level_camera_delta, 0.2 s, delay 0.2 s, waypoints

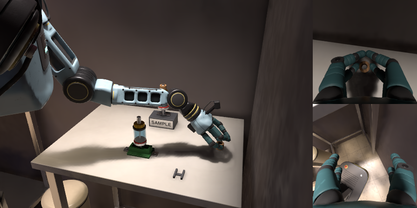R -3 583 380, 31 78 54, 76 14 -64, 112, tips 19 -66 131, 19 66 131, -19 66 131, -19 -66 131. L 217 481 737, 73 67 -12, -17 0 -99, 0, tips 18 9 128, 19 -6 126, -19 -20 131, -19 18 131. Base. Camera 1401, -1 42 91, 100 2 0

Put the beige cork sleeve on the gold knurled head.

R500500500500500500500 L403442509499507500500t500499500i500502499m500516494r500484495 B500500500
